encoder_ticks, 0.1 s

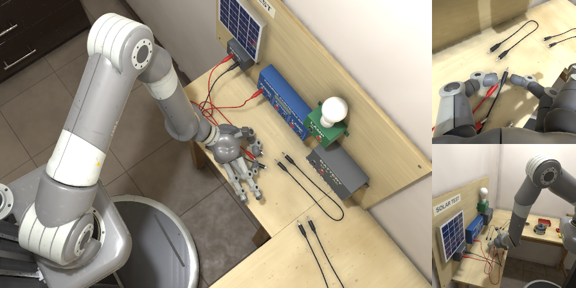R joints -37 59 -15 122 83 -46 96, 572 -14 37, 54 -57 -62, -62 -77 16, 22, tips 0 -24 158, 30 125 157, 0 22 160, -30 123 158. Torso joints 844. Base. Camera 272 -275 1388, 15 26 -95, 85 -52 0
1631,2724,1877,3435,2992,1530,3137,22,0,-24,158,30,125,157,0,22,160,-30,123,158,844,0,0,2048

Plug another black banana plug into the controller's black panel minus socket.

1632,2727,1878,3433,2994,1531,3136,22,0,-24,158,30,125,156,0,22,161,-30,125,157,844,0,0,2048
